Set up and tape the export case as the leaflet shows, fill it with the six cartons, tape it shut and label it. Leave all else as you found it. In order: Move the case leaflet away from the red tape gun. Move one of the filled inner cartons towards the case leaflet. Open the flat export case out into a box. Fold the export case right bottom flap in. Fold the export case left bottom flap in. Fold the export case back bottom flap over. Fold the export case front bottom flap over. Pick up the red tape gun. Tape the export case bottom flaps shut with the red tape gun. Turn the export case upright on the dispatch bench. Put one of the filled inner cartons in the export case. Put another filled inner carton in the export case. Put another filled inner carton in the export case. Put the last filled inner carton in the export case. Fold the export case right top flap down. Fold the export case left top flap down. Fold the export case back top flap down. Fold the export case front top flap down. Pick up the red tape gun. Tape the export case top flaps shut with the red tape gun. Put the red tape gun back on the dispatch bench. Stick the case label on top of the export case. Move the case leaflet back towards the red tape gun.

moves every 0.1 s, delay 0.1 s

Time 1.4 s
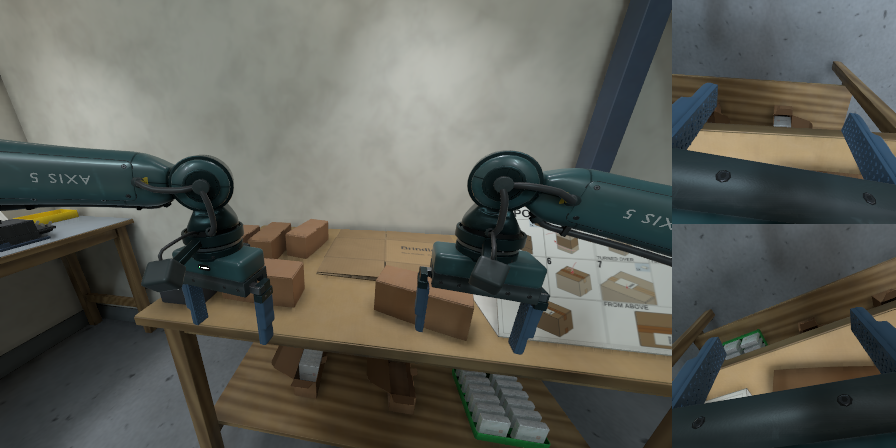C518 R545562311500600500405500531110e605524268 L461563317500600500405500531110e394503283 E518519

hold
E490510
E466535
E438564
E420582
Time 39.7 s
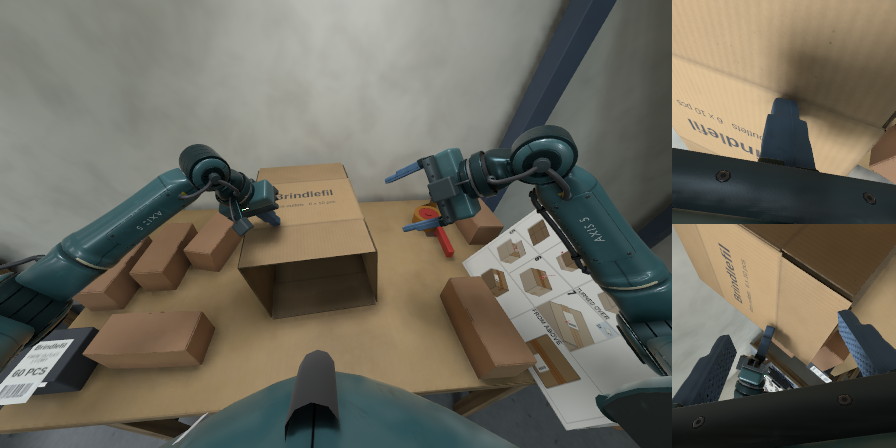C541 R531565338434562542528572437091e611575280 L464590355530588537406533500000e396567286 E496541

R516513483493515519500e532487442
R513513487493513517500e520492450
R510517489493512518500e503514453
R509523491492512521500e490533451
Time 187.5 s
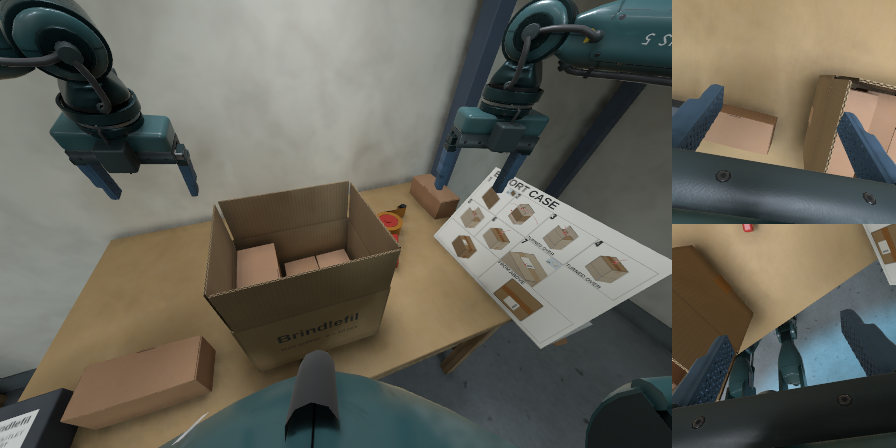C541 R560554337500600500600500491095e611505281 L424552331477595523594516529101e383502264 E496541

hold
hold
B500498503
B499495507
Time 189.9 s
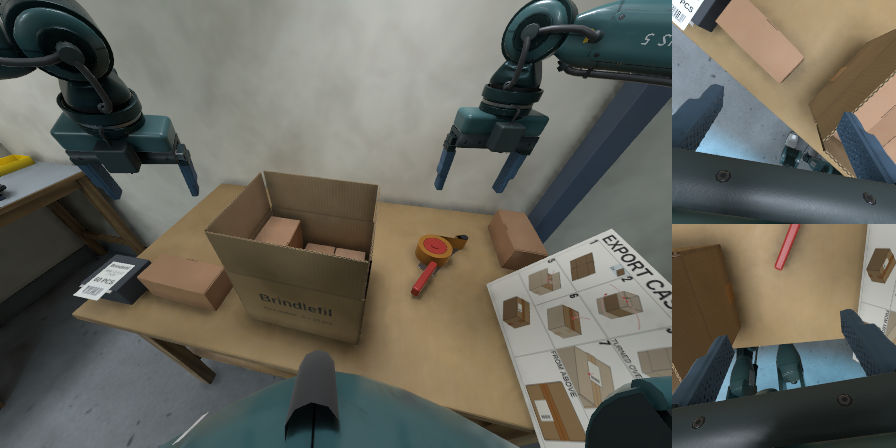C541 R560554337500600500600500491095e610505280 L424552331477595523594516529101e382502267 E496541

B497466543
B497469540
B497471537
B497475532
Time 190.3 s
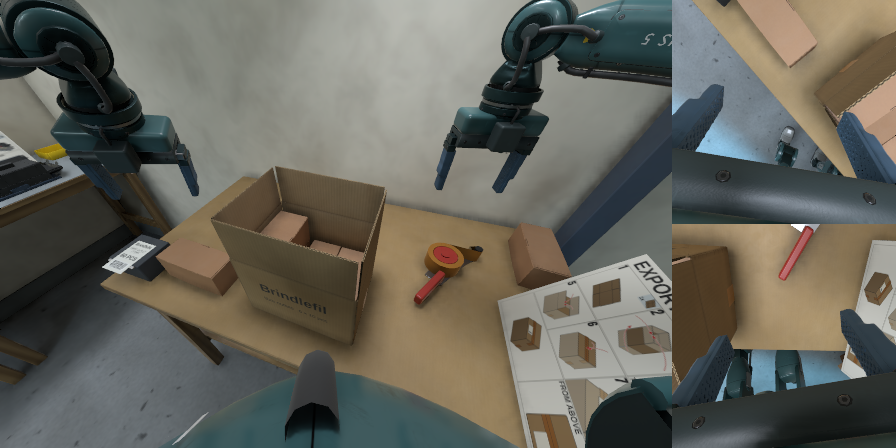C541 R560554337500600500600500491095e610505280 L424552331477595523594516529101e382502266 E496541

B497478528
B498481524
B499484521
B499488516
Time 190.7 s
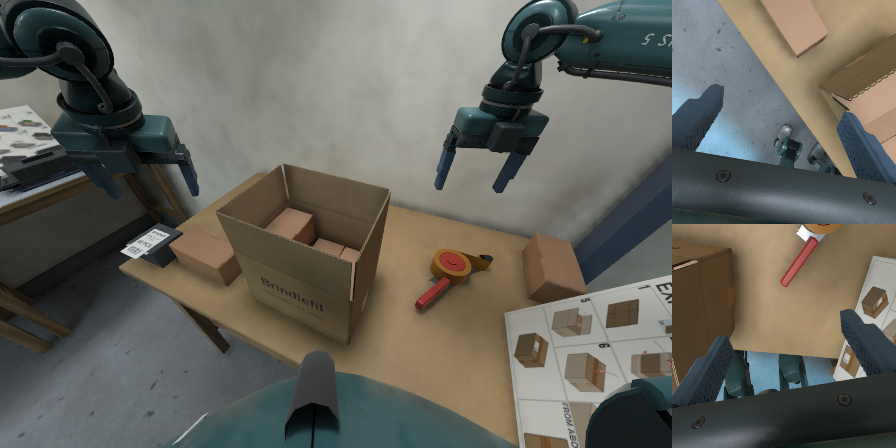C541 R560554337500600500600500491095e610505280 L424552331477595523594516529101e383502265 E496541

B499492510
B499496505
hold
hold
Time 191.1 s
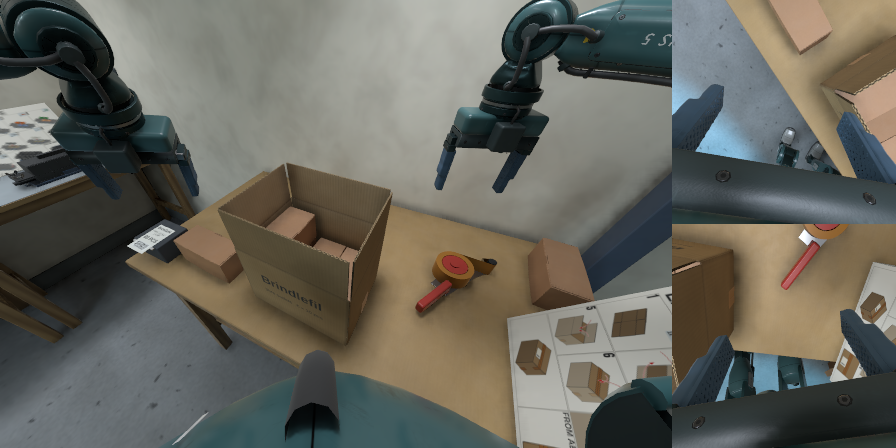C541 R560554337500600500600500491095e611505281 L424552331477595523594516529101e383502265 E496541

hold
hold
hold
R522509503502503499516
R544519506503505499500
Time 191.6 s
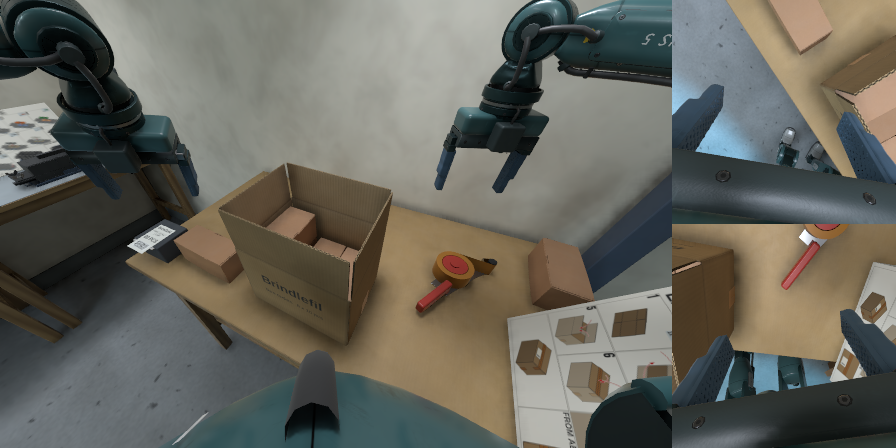C541 R560554337500600500600500491095e611505281 L424552331477595523594516529101e383502264 E496541

R555524507504506499500
R556524507504506499500
R553523507504506498500
R554523507505507498500
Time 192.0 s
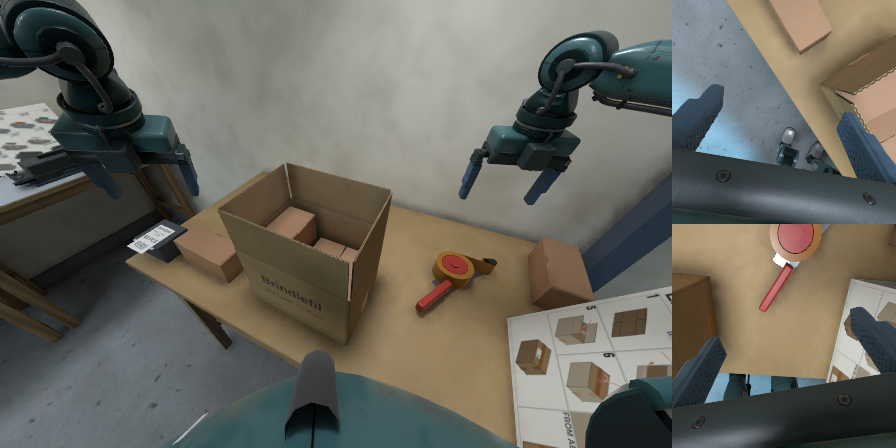C541 R580563340502600505599499483110e620514274 L424552331477595523594516529101e383502264 E496541

R554523507505507498500
R555523507504507498500
R554523507504506498500
R554522507505506498500
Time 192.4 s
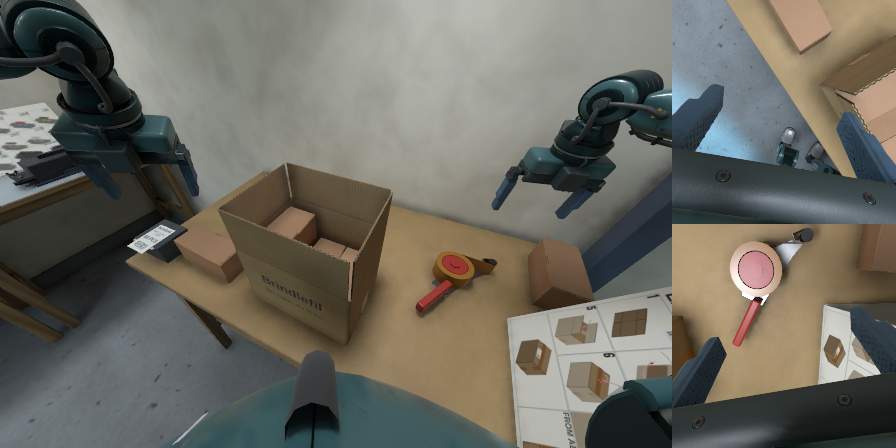C541 R603573343505599511596499473110e627523266 L424552331477595523594516529101e383502265 E496541

R553522507505506499500
R554522507504507499500
R555523507504507498500
R554523507505507498500
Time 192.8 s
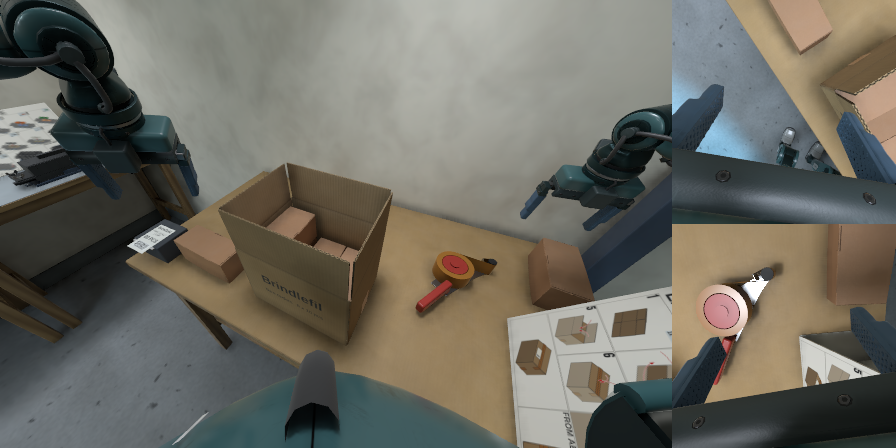C541 R626582346507598517594499465110e630529262 L424552331477595523594516529101e383502265 E496541

R554522507505506498500
R554522507505506498500
R553521508505506498500
R551520507505506498500
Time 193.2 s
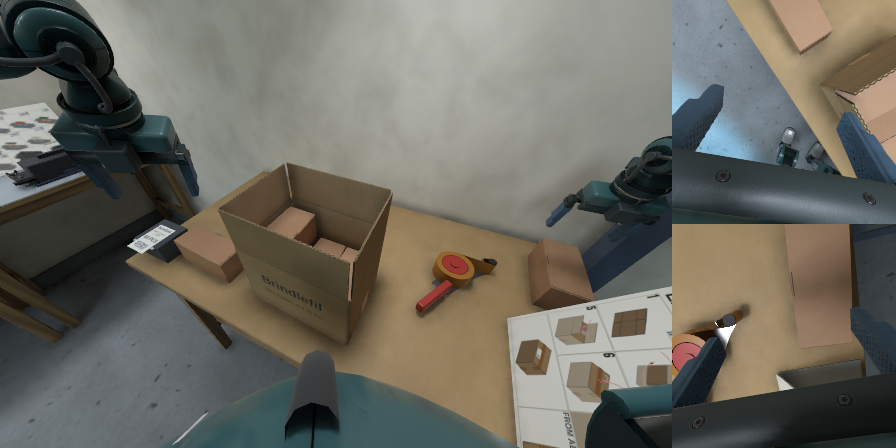C541 R649592349511597522590500456110e630532263 L424552331477595523594516529101e383502265 E496541

R532512505503504498500
R512504503
hold
hold
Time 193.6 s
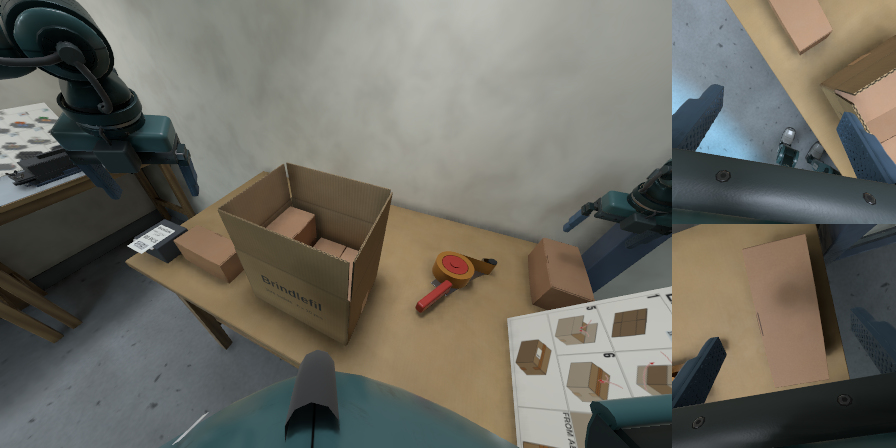C541 R663598351514596525587500451110e628534267 L424552331477595523594516529101e383502264 E496541

hold
hold
hold
R499500501
hold
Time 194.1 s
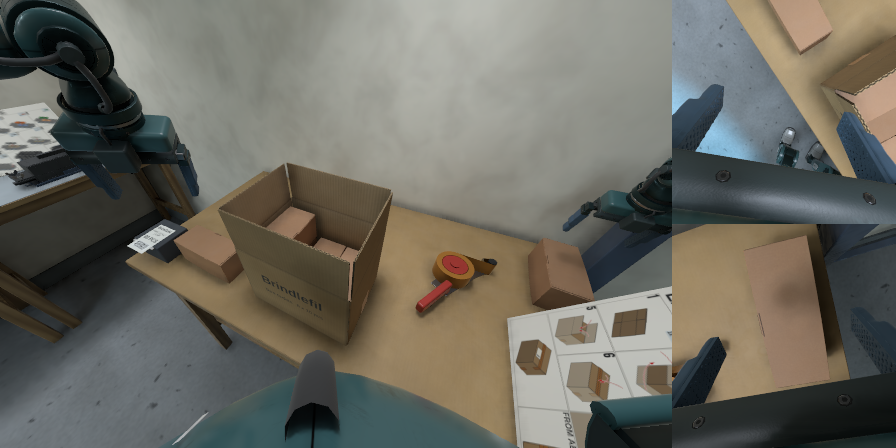C541 R663597351515596525587500451110e628534267 L424552331477595523594516529101e383502264 E496541

hold
hold
R501521500
R502542500500501500500
R503551499
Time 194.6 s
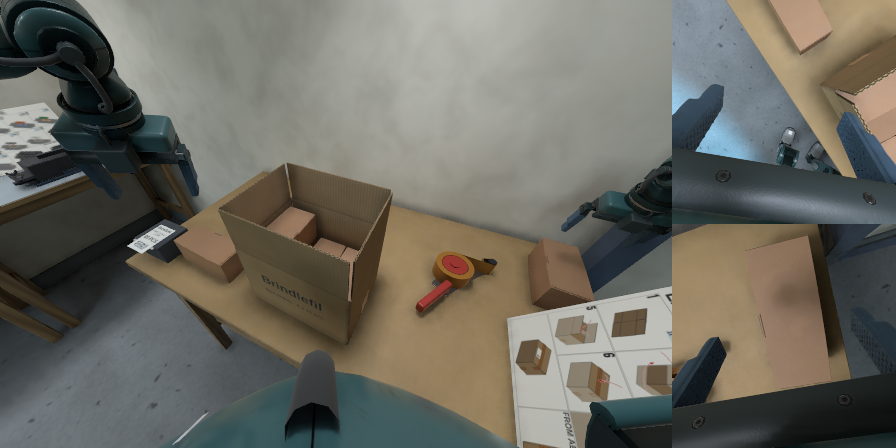C541 R663603351515596525587500451110e627536270 L424552331477595523594516529101e384502265 E496541

R502546500
R501540500
R500535500
R500531500
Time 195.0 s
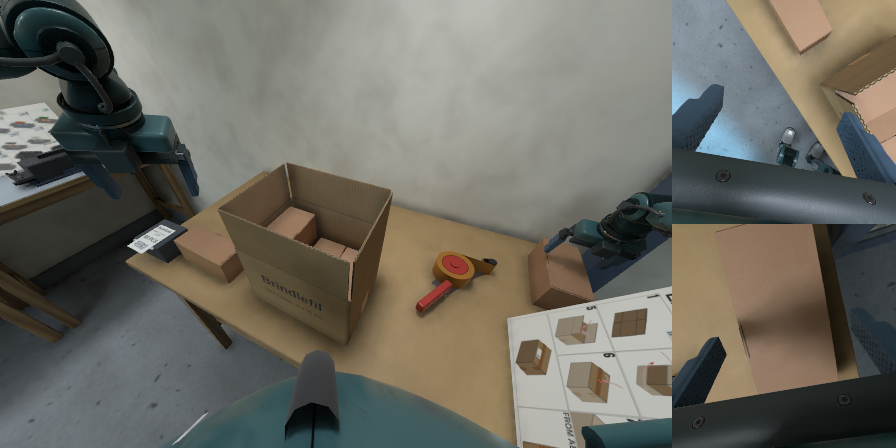C541 R664620351515596525587500450110e625541274 L424552331477595523594516529101e383502264 E496541

R500526500
R500515500
hold
hold
